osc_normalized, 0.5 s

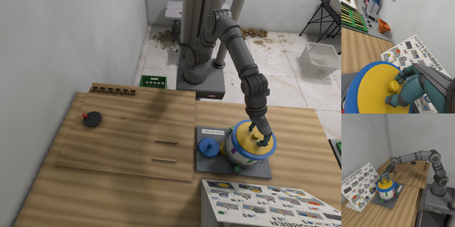R 535 217 1027, 0 4 -100, 87 49 2, 43, tips 13 11 105, 18 67 106, 3 67 105. Base. Camera 830 -87 1621, -53 -4 -85, -8 100 0

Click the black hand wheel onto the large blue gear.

[-0.090, -0.618, 0.045, 0.022, -0.001, -0.280, -1.00, 0.000, -0.167, -0.036, 0.001, 0.167, -0.037, 0.000, 0.169, -0.029, 0.000, 0.000, 0.000]
